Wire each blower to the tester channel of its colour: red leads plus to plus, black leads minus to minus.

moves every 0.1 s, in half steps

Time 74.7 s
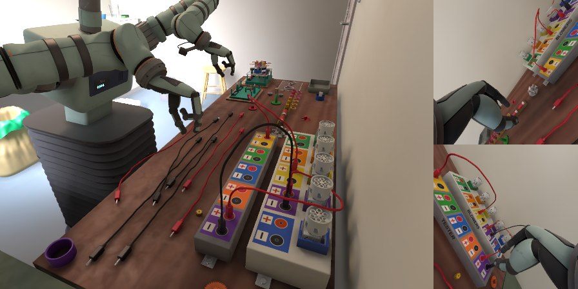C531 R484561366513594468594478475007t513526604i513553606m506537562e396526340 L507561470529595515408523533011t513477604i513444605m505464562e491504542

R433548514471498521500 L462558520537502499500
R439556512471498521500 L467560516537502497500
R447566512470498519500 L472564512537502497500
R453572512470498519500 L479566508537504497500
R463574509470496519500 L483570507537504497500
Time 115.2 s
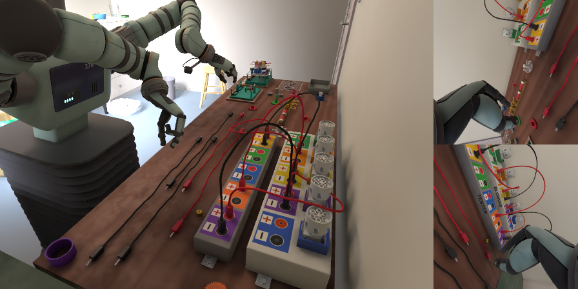C531 R471578381481584449591495458005t513526604i513552605m505537563e432509348 L511571480527582550407509536012t513478605i513444605m505464562e468512537

R492570517474494516500 L506584555533498499500
R493570512474496516500 L502592541532500497500
R495570510473496514500e538554558 L500594527528500496500
R496566507477496513500 L499590517522500496500
R495558504488496508500 L498572509e533536463
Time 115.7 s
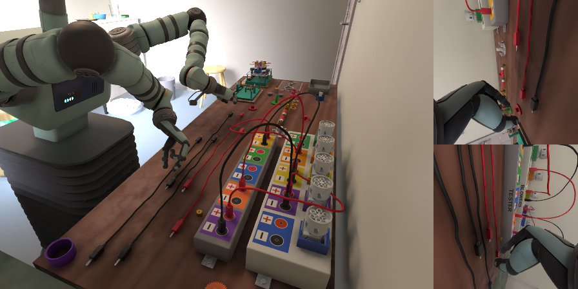C531 R470597383473566430593498462005t513526604i513552605m505537563e443520365 L512596490529566569407502537012t513478605i513444605m505464562e477523531

R494544502 L497552503e521526473
R496522501 L496526499500500500500
hold
hold
hold
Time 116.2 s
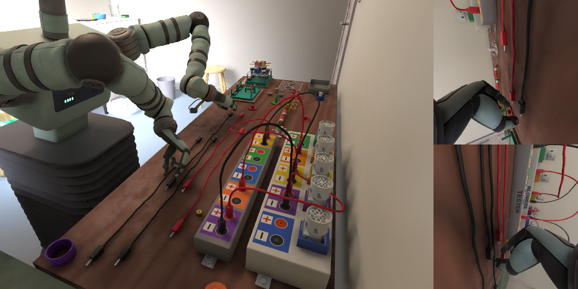C531 R469601383473566429593498463005t513526604i513552605m505537563e444525367 L512602490529566569407502537012t513478605i513444605m505464562e480526527

hold
hold
L499496498
L499496496
L499496496
hold
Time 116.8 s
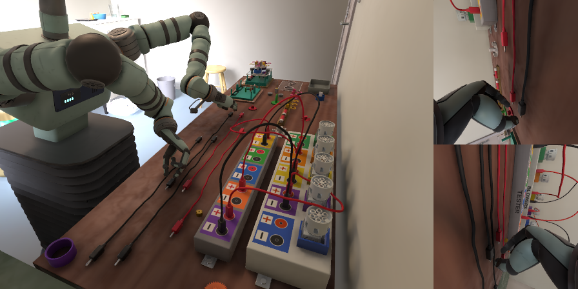C531 R469601383473566429593498463005t513526604i513552605m505537563e444525367 L513601490529566569407502537012t513478605i513444605m505464562e480526527

R498498499
hold
R498502499 L498502499
R498516499 L496516501
R497526497 L496526501
R496524499 L498522499
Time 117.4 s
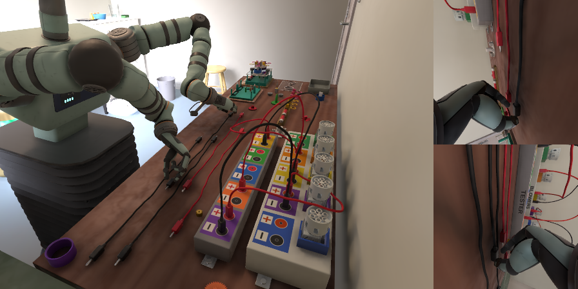C531 R469605383473566429593498463005t513526604i513552605m505537563e445528367 L513605490529566569407502537012t513478605i513444605m505464562e481528526

R498516499 L498514499
R498506499 L498504499
hold
Lt501500500
Rt501499501
Rt501503501i501495500 Lt501496500i500505500
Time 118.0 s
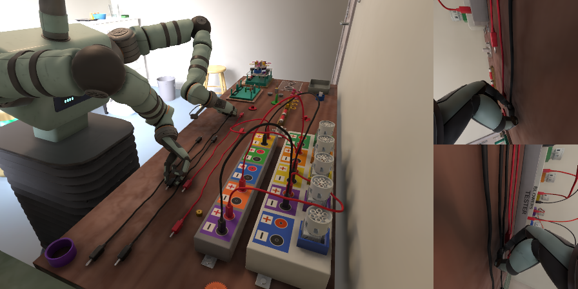C531 R469607383473566429593498463005t512527604i513552605m505537563e445530367 L513607490529566569407502537011t512477604i513444605m505464562e482530525

Rt501504500 Lt501495500
Rt501505500i501494500 Li500506500
Rt501504499i501496499 Lt501495500i501506500
Rt501509497i501490496m500500498 Lt501495500i501506500
Rt502515494i503485493m500500497 Lt501495500i501507500
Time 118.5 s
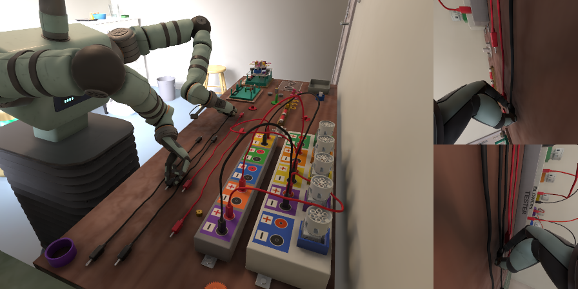C531 R469607383474566429593498463002t512529605i513549606m505537562e445530367 L513607490529566569407502537003t512472605i513450606m505464562e482530525

Ri503485494 Lt501497499i501505498
Rt502516494i503485494m500500497 Lt501491497i502510496m500500499
Rm500500497 L498498501t501488495i502513494m500500497
Ri502484494 Lt502486495i503514494
Rm500500497 Lt501488496i502513495m500500497
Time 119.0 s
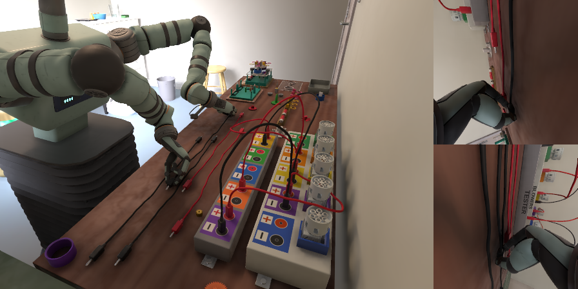C531 R469607383474565429593498463001t512530604i515549606m505537557e445530367 L513607490529566569407502537001t512471604i514451605m505464560e482530525

Lt502488496m500500497
Lt502486495i502515494
Rt504515495i501484493m500500498 Lt502487496i502513495m500500497
R496500501 L498496499t502488496i502512495
R496494501 L498490499i503513495m500500497
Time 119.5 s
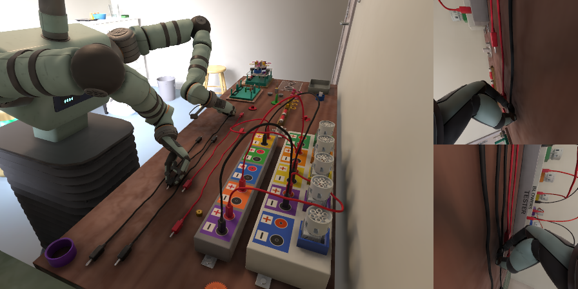C531 R469607383474565429593498463000t512530604i516549606m506537554e445530367 L512607490529566569407502537001t512471604i513452605m505463556e482530525

R498490501m500501498 L500486500t501492498i501509497
Rt504514495i500486494 Lt501493498i501507498m500500498
Rt504509497i499490496 Lm500499498
Rt504507498i499493497 Lm500499499
Rt503507498
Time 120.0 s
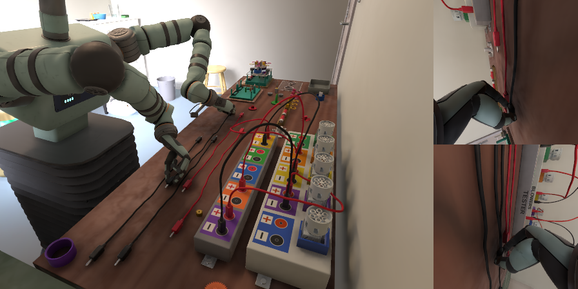C531 R469606383473566429593498463002t515529604i514549605m506538553e445529367 L513606490529566569407502537002t512472604i513451606m505462553e481529526

Rt501508498
Rm500500501
R498494499 L498494499
R502476499501500498500 L498482494t501492498i501509497
R508456500505498494500t500509497e492480481 L502464491
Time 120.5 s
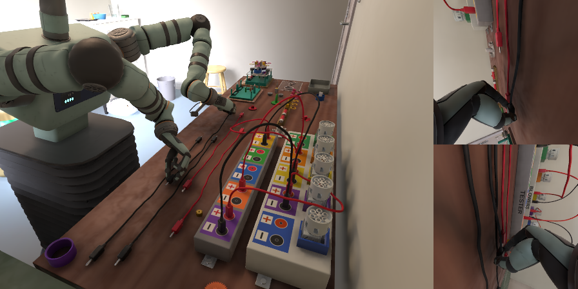C531 R470603383474567430593497463002t515529605i514549605m506538554e445527367 L513604490529566569407502537002t512472604i513451606m505462553e481528526

R512438499513496488500m500500499e485470463 L507446488492502500500
R516428497521494479500e477466444 L509432483484502503500
R516426497524494476500t500509497i501490497 L511422480478502502500
R517428495524494474500t500511496i502488496 L510418478476504503500
R517426493524494474500t500509497i502490497 L511416474474504504500
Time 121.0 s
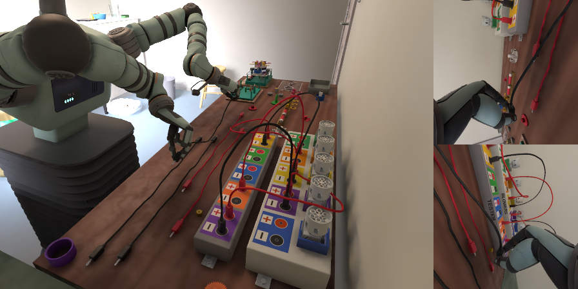C531 R476585383493583444593485467002t514529604i514549605m506538553e438517354 L516585484529578556408506539002t512472604i513451606m505462553e473519535

R517428493526494474500t500508498i501491497 L512416469474504504500
R518430490526494474500i501490497e462498436 L511418466473504502500
R519430488526494476500 L509422462473504502500e482474510
R521430486526494476500t501511496i502489496 L508426458474504504500
R523432485526494474500t500510497i501491497 L505426453472504504500
